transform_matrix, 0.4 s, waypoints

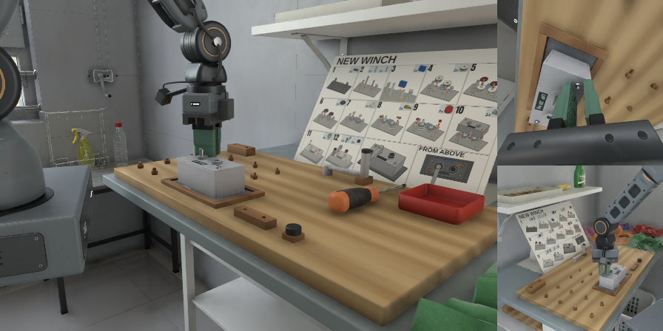R 392 82 85, 0 0 -100, 60 80 0, 14. Camera 234 -589 219, 33 92 -24, 94 -34 0
matrix: -0.801 0.598 -0.005 0.392 0.598 0.801 0.002 0.082 0.005 -0.001 -1.000 0.085; gripper: 0.014

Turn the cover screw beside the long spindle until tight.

matrix: -0.983 -0.184 0.003 0.394 -0.184 0.983 0.000 0.091 -0.003 0.000 -1.000 0.085
